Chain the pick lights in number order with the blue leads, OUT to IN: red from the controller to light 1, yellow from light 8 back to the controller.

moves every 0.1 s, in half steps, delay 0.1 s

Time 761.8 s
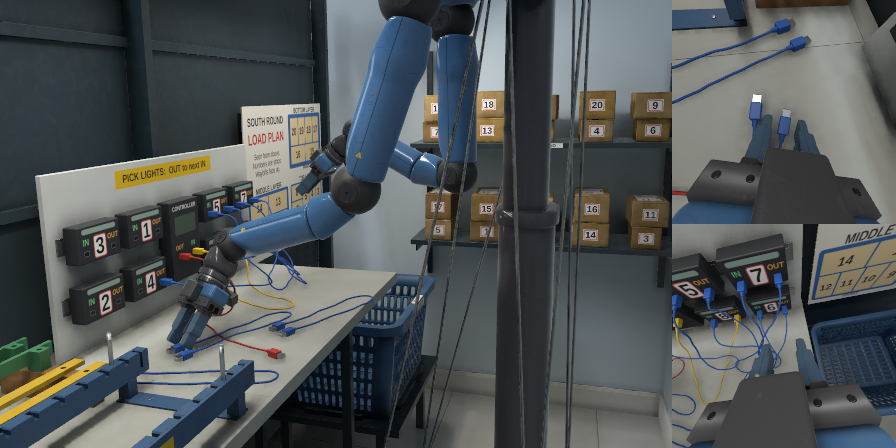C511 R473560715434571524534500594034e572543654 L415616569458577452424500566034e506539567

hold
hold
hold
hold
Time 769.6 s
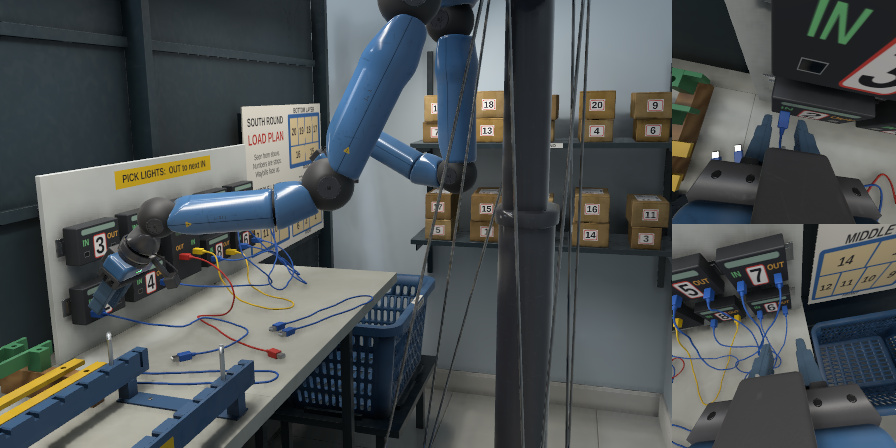C511 R473560715434571524534500594034e572543654 L382591563441578520532500595034e497536555

L558504493501470502500
L557520496499466503500
L554524496498464501500
L552526495500464500500
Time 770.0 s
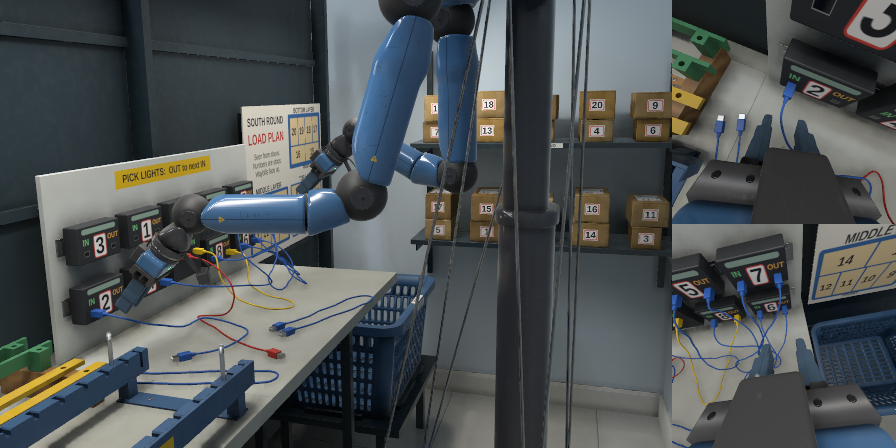C511 R474560715434571524534500594034e572543654 L395594562437578504508500600034e511541557

L550524496501466502500
L553524497501466502500
L554524496500464500500
L554524496498464501500
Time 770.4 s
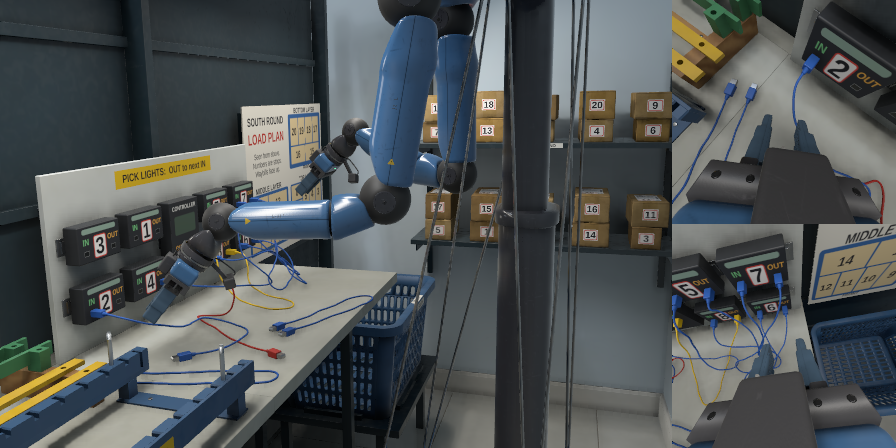C511 R473560715434571524534500594034e572543654 L407600561438577488481500598034e522543557

L553524497498464501500
L553524497501466502500
L553524497501466502500
L544520498500472500500
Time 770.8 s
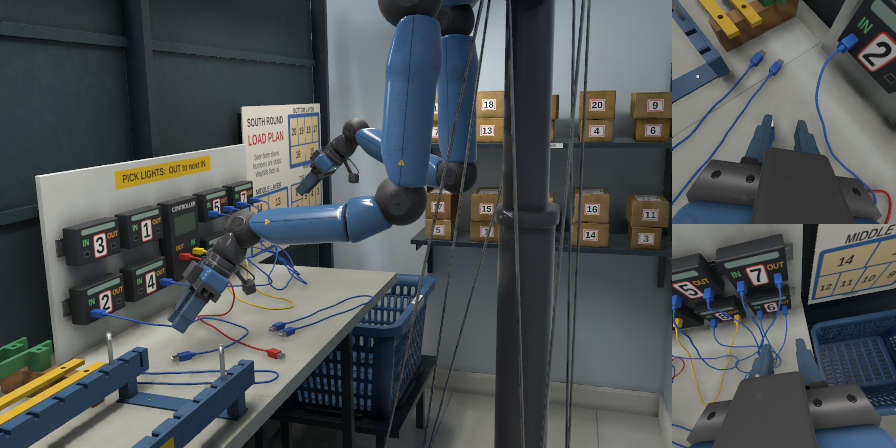C511 R473560715434571524534500594034e572543654 L418605560442576471456500590034e528543557

L534516497500480500500
L521510499500486500500
L512506500502492499500
L506502501
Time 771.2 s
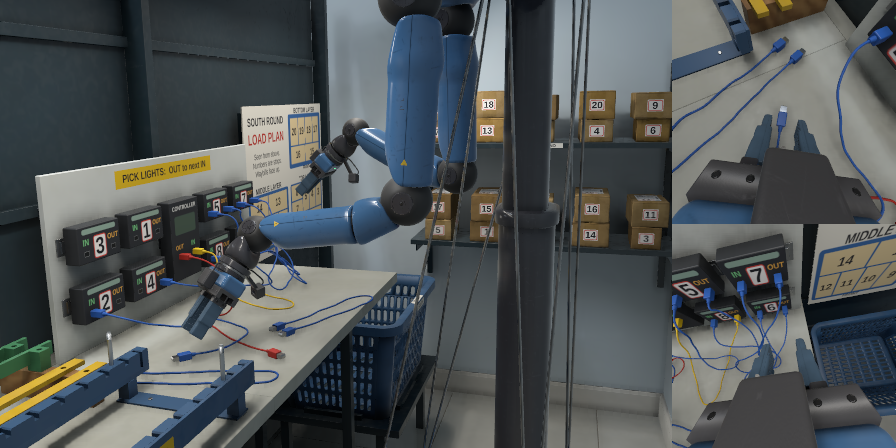C511 R473560715434571524534500594034e572543654 L424607560446576465446500584034e530543557

hold
hold
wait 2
L490522492
L479542485
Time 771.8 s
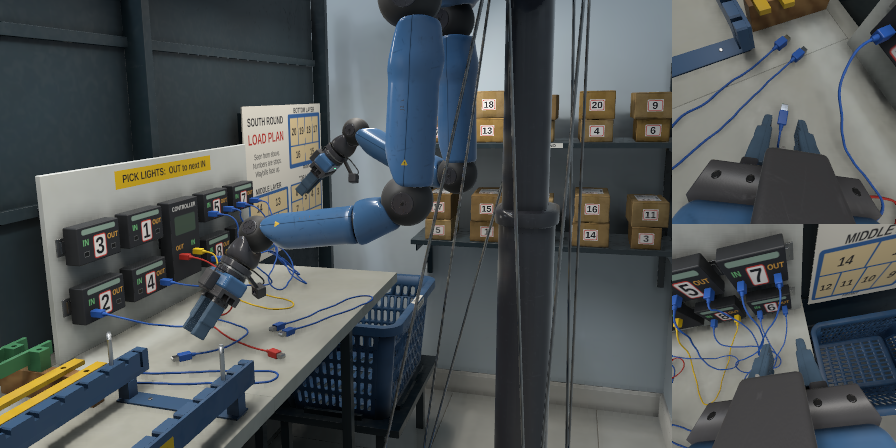C511 R473560715434571524534500594034e572543654 L423610559446577465446500584034e529543557

L480540487
L487530492
L495516496
hold
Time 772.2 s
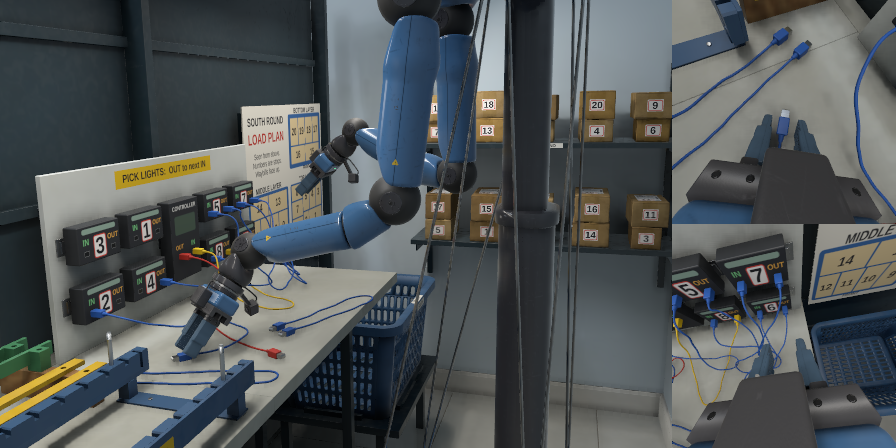C511 R473560715434571524534500594034e572543654 L420616557446577465446500584034e524543558

L502498499
L502498499500500500466
hold
hold
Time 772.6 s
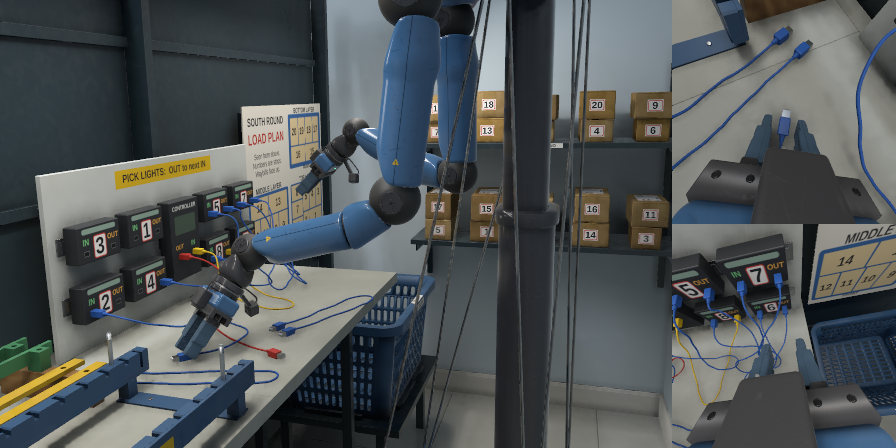C511 R473560715434571524534500594034e572543654 L420616557446577465446500584034e524543558

hold
hold
hold
hold
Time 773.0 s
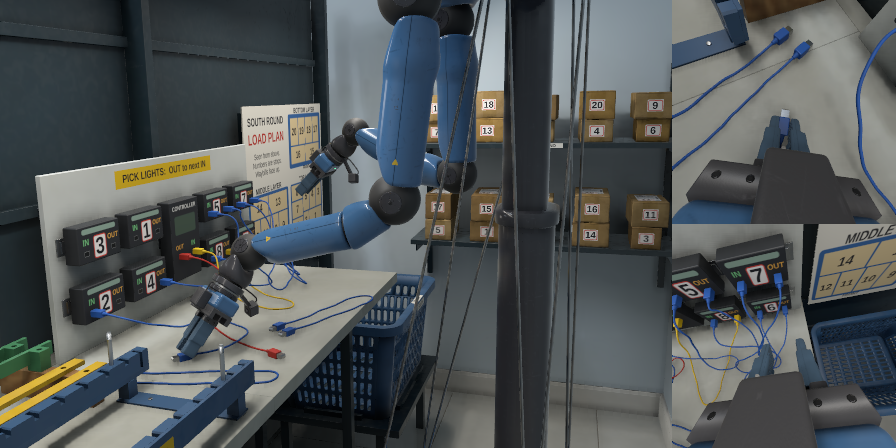C511 R473560715434571524534500594034e572543654 L420616557446577465446500584015e524543558

hold
L505466508500502500500
L510432515500506500500
L505414526500516500500
L495406532500524500500
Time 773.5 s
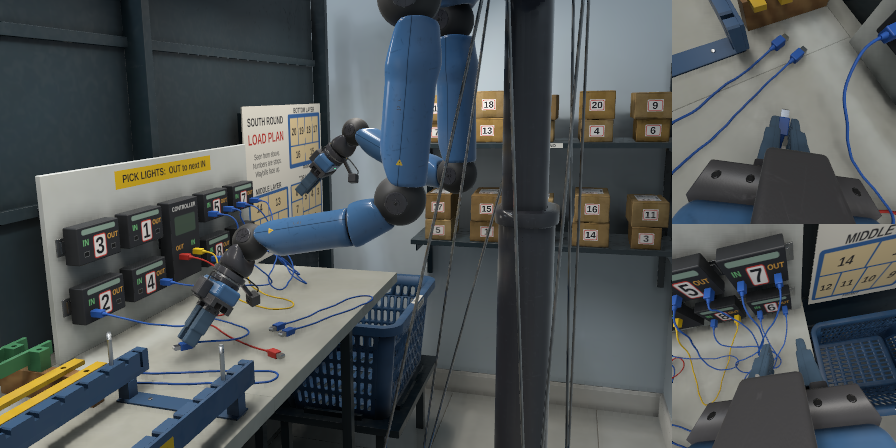C511 R473560715434571524534500594034e572543654 L421607559445577468449500586015e529543557

L486404538500530500500
L482410545499534498500
L482420552499536498500
L482428560502536499500
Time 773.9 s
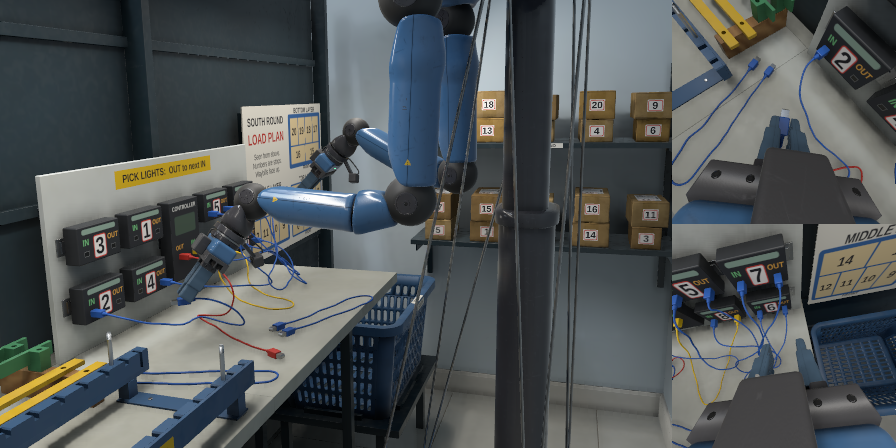C511 R473560715434571524534500594034e572543654 L418586569439577481471500596015e530543556

L484438570502536499500
L487446580500536500500
L490458588500536500500
L490468595501536497500
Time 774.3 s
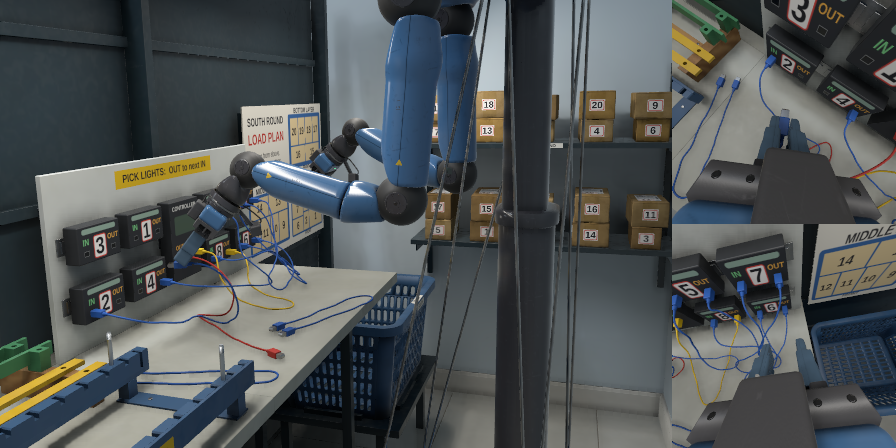C511 R473560715434571524534500594034e572543654 L416574583437577496495500600015e527543558

L489474600501536497500
L488478603502536499500
L483482595502532499500
L475484578502524499500
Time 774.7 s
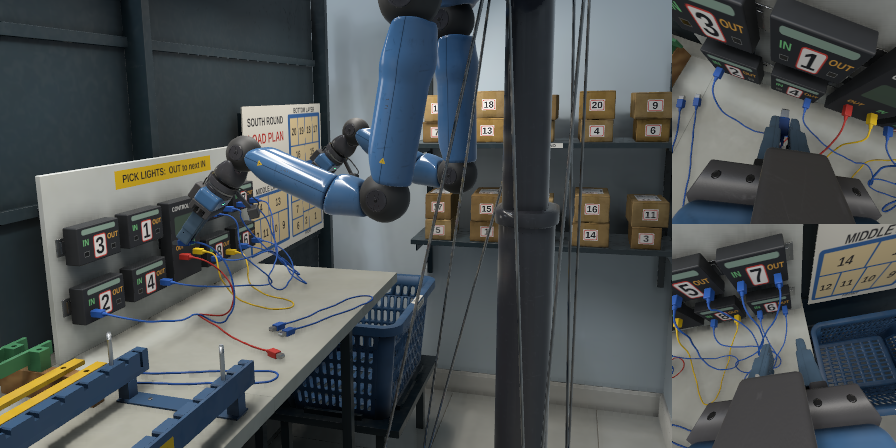C511 R473560715434571524534500594034e572543654 L413568607440578516525500597015e516542564

L471490550500514500500
L473496525500506500500
L480498510
L488498503
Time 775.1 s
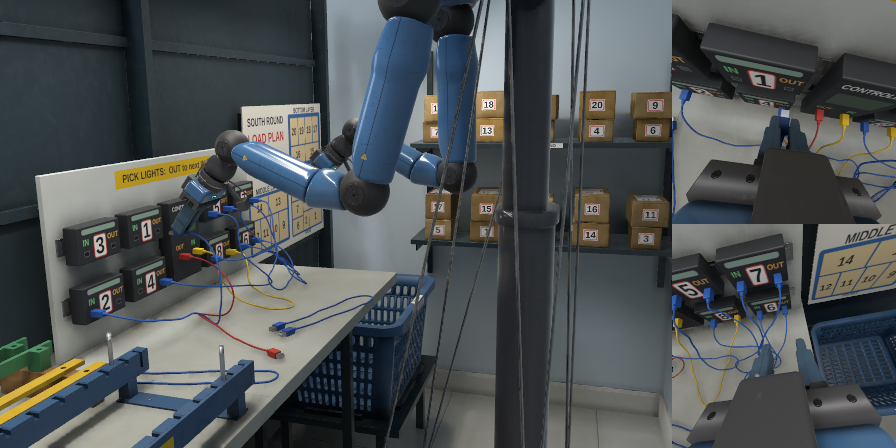C511 R473560715434571524534500594034e572543654 L407566617442579521534500594015e509540568

hold
L500500500
hold
hold
hold
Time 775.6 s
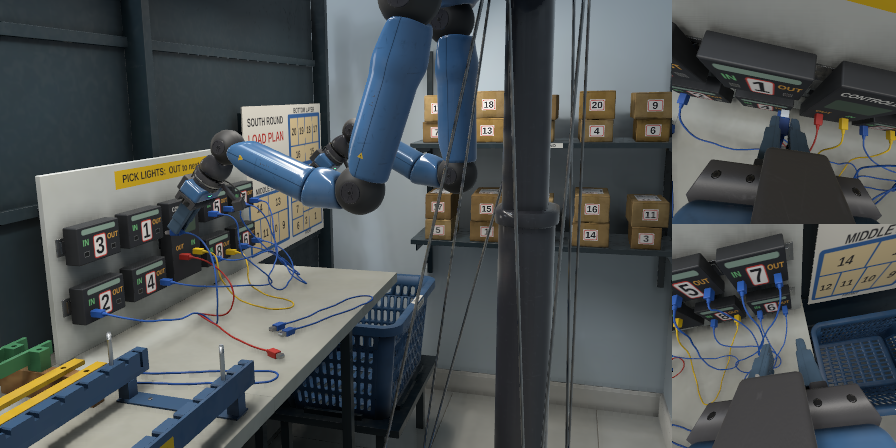C511 R473560715434571524534500594034e572543654 L406566617442578521534500594015e508539568

L489498502
L478496507
L475496509501502502500
L477498508
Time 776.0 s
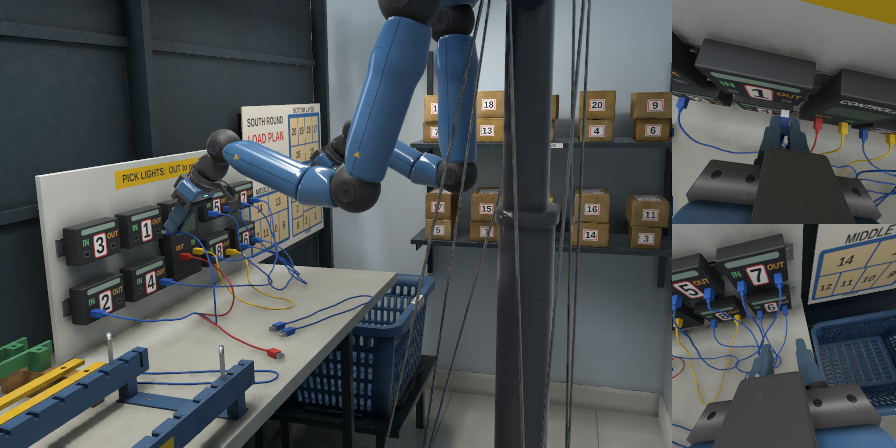C511 R473560715434571524534500594034e572543654 L403566618442578522534500594015e506539569

L480500506499500503500
L482500505
L478502507501500502500
L475502509502500503500
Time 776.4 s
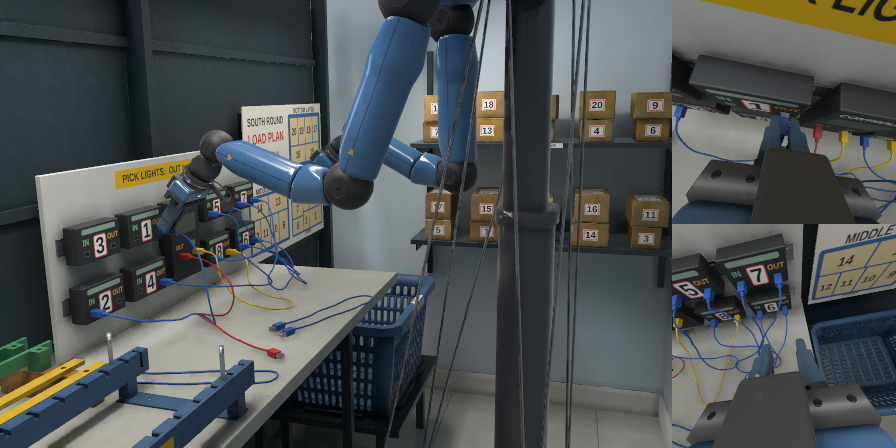C511 R474560715434571524534500594034e572543654 L399566620441578522535500594015e503537571

L478504507
hold
hold
L496500501500500500500
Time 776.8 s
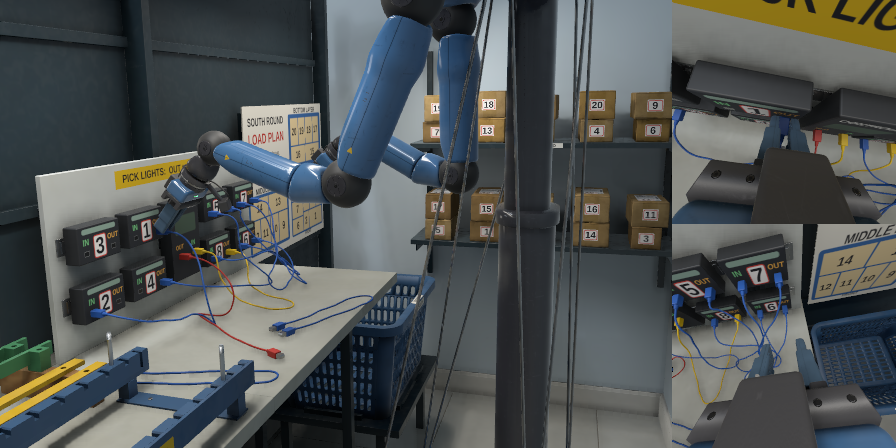C511 R474559714433571524534500594034e572543654 L397566620441577522535500594015e501537572

L503498498499500498500
L504498499
L504498499
hold
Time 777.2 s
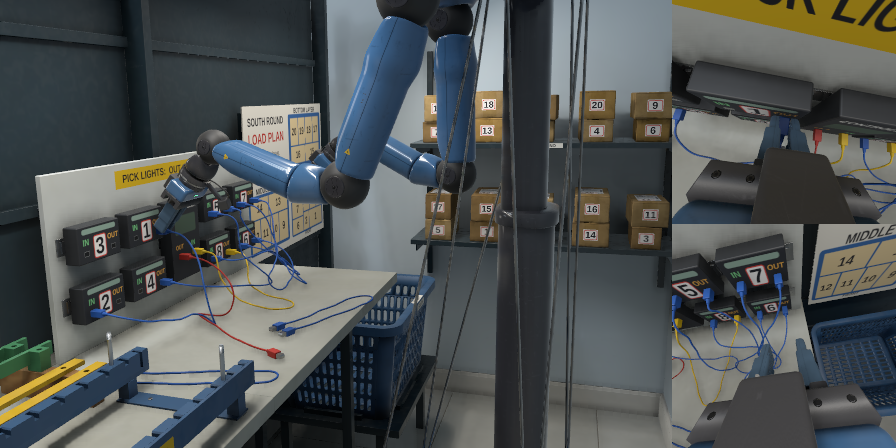C511 R473560715434571524534500594034e572543654 L397566620441578522535500594015e502537572

hold
L504498499499500498511
hold
hold
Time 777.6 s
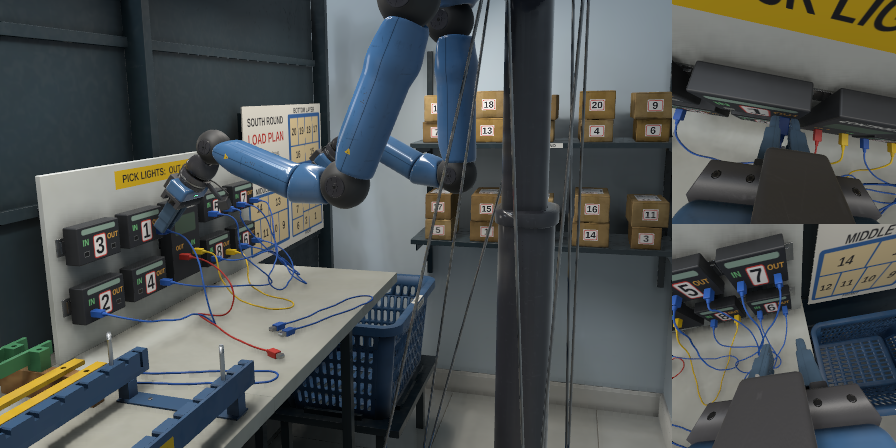C511 R473560715434571524534500594034e572543654 L397566620442578521535501594015e501537572

hold
hold
hold
L502496499500500500508
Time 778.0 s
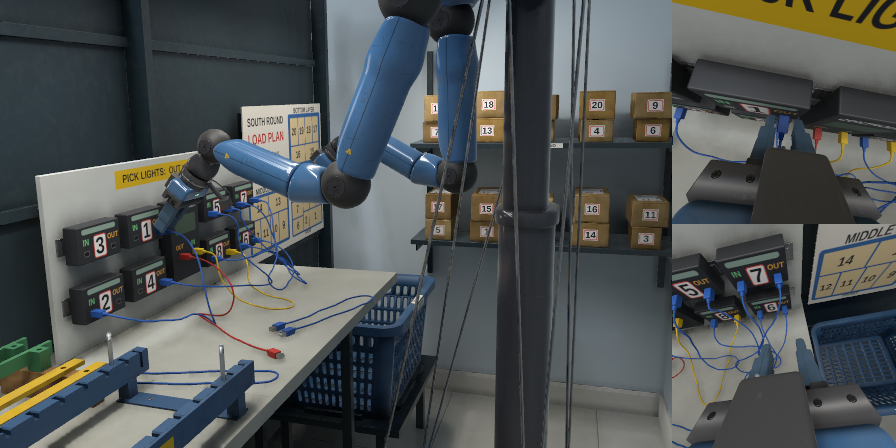C511 R474560715434571524534500594034e572543654 L398565620442578521535500594026e502537572

L514476489500498500500
L528456473500496500500
L521458444501490502500
L505476416501482502500
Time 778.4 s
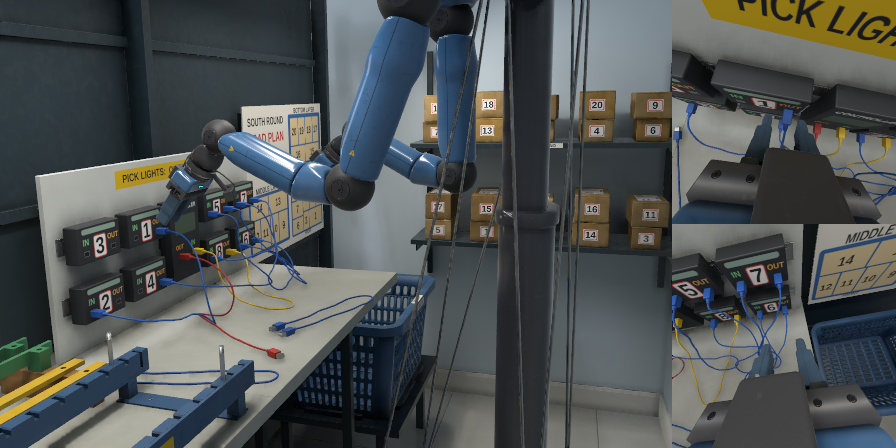C511 R473560715434571524534500594034e572543654 L402559616441578520533500594034e504538570

L494504403500478500500
L488532405500478500500
L487550413500478500500
L489560421500478500500
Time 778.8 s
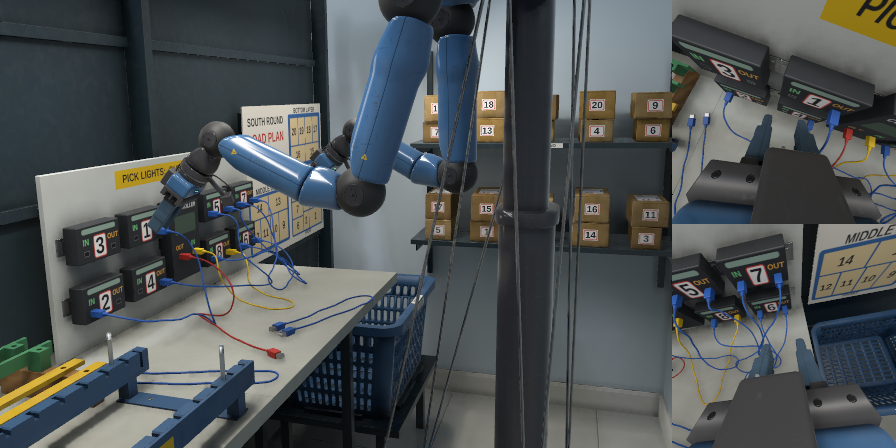C511 R473560715434571524534500594034e572543654 L400562595438578511517500599034e508540565

L492566422498480501500
L493566423499480503500
L493566423499478503500
L493566423500478500500
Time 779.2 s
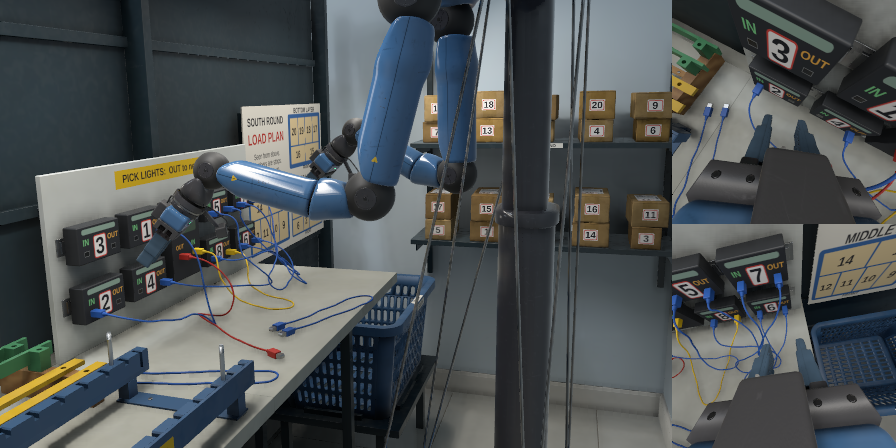C511 R473560715434571524534500594034e572543654 L398577578437577501501500600034e512541561

L491566424500480500500
L491566424498480501500
L491564424499480503500
L491564424501480502500
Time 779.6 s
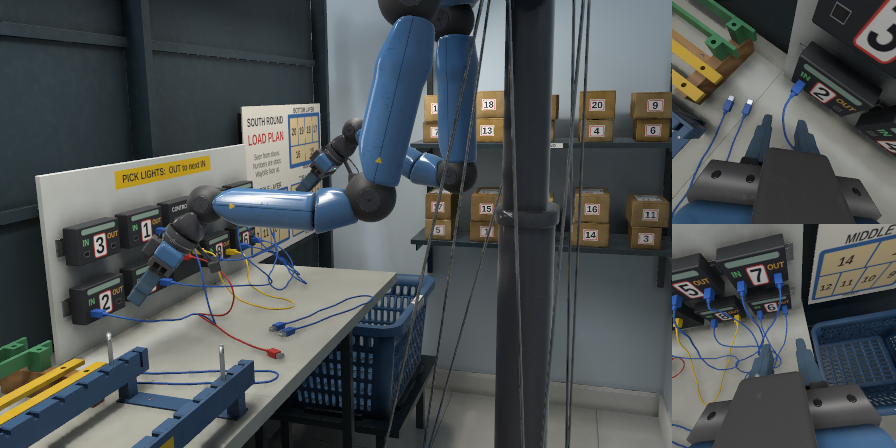C511 R473560715434571524534500594034e572543654 L396594559437577490484500599034e512541558

L494560428500480500500
L495552437498482501500
L497538454498488501500
L497524473500492500500
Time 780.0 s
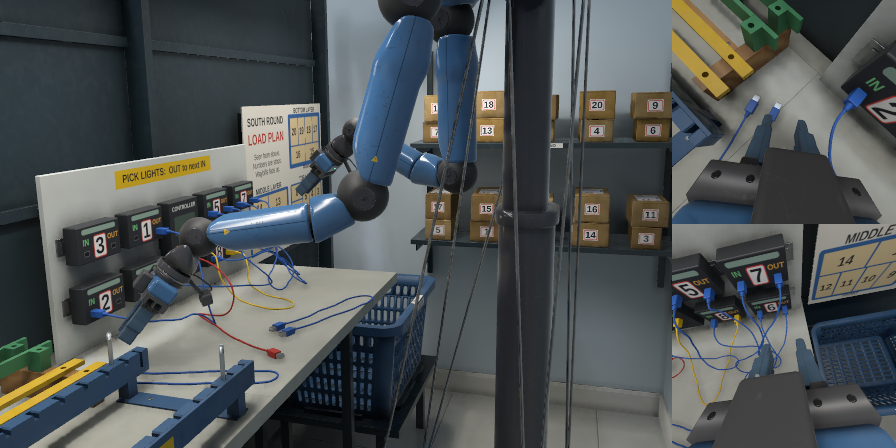C511 R473560715434571524534500594034e572543654 L394605545438576482471500596034e508540556

L499514484
L501508490500498500500
L499502496500498500500
hold
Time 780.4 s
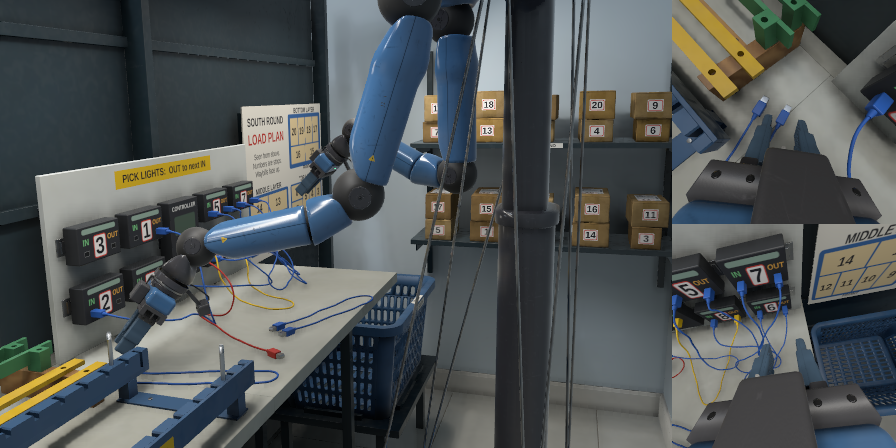C511 R473560715434571524534500594034e572543654 L394608543439577480469500595034e507540556

hold
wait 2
L488522496500500500505
L476544492
L476542492
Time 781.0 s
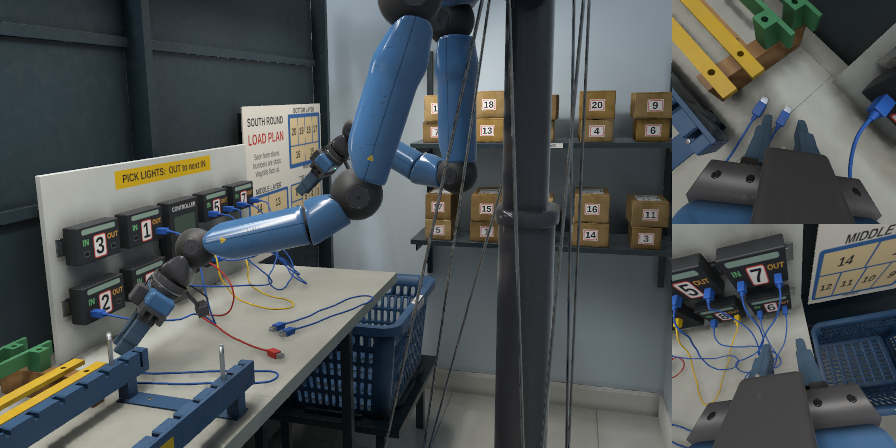C511 R474560715434571524534500594034e572543654 L392611542439577480469500595034e502538555

L484528494
L492514495
hold
hold
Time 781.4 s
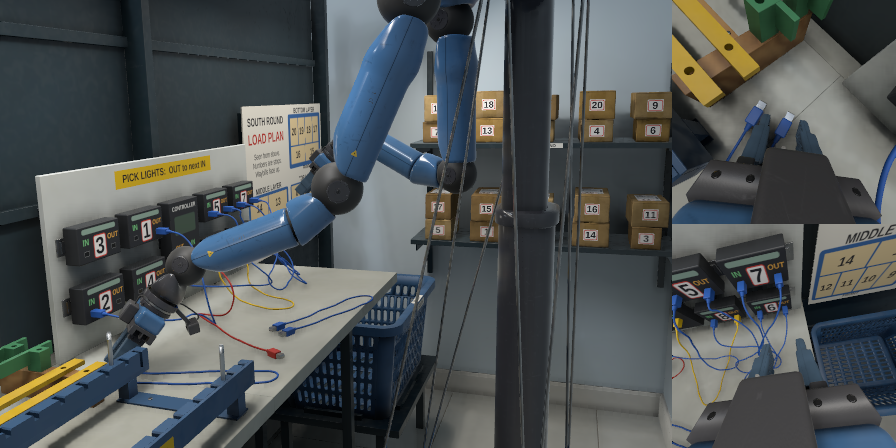C511 R473560715434571524534500594034e572543654 L389616541439577480469500595039e497537555

L501498502500500500461
hold
L500500500
hold
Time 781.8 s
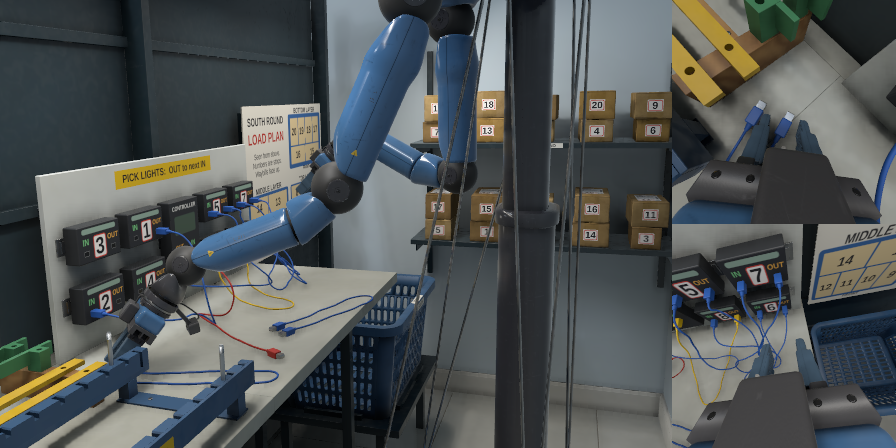C511 R473560715434571524534500594034e572543654 L389616541439577480469500595039e497537555

hold
hold
hold
hold
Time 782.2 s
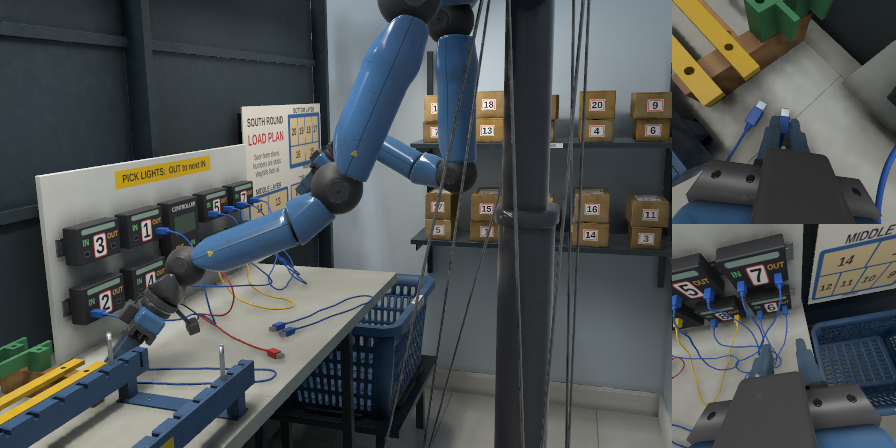C511 R473560715434571524534500594034e572543654 L389616541439577480469500595015e497537555

L509466503500502500500
L517430508500506500500
L516408514500516500500
L510402520500526500500
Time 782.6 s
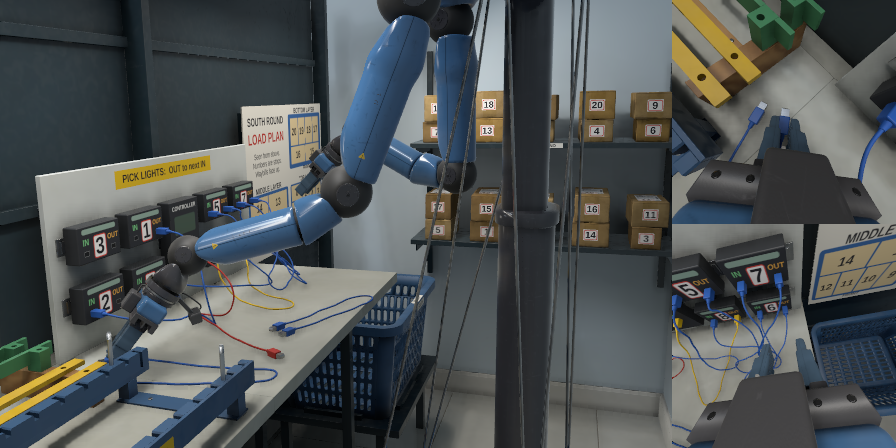C511 R473560715434571524534500594034e572543654 L391609542439577481471500596015e503539555

L511414538500532500500
L512432559500536500500
L515456581500538500500
L517476596500538500500
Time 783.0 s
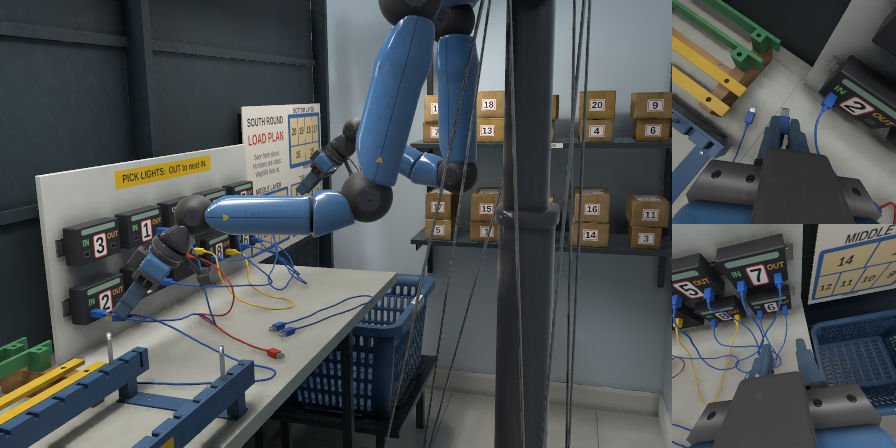C511 R474560715434571524534500594034e572543654 L394590550436577495493500600015e511541555

L520492604501538502500
L520506604501536502500
L509532580500532500500
L493552552502528499500
